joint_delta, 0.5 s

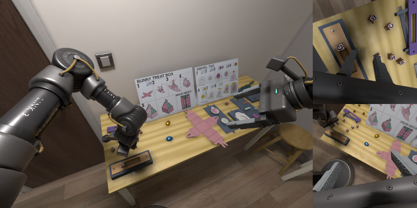R joints -21 127 38 143 -32 9 -68, 408 -215 446, 36 50 -79, 90 -42 15, 110. L joints 96 7 -129 121 -71 -17 106, 412 182 117, 16 24 -96, 98 -14 13, 38. Torso joints 826. Base. Camera 132 5 725, 71 5 -70, 7 -100 0

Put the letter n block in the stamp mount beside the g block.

R505501502498499507503500 L493510499470509408255500 T496 B500500500
